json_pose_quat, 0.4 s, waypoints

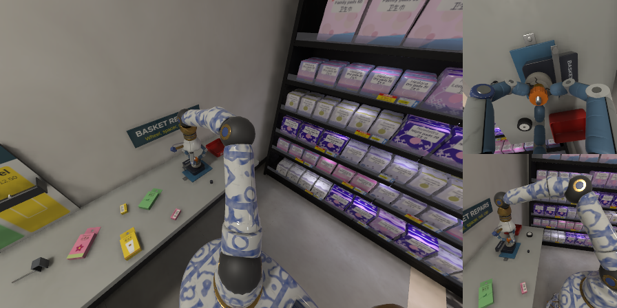R 554 -195 83, 1 -1 -100, 74 -67 1, 36, tips 0 -26 133, 23 13 133, -23 12 132. Base. Camera 0 91 650, 53 -53 -66, -71 -71 0
{"arm": {"position": [0.554, -0.195, 0.083], "rotation": [0.006, 0.915, 0.404, 0.003], "gripper": 0.036, "thumb": [0.000, -0.026, 0.133], "index": [0.023, 0.013, 0.133], "middle": [-0.023, 0.012, 0.132]}, "base": [0.000, 0.000, 0.000]}

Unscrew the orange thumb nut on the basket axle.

{"arm": {"position": [0.553, -0.195, 0.083], "rotation": [0.004, 0.998, -0.057, 0.003], "gripper": 0.037}}
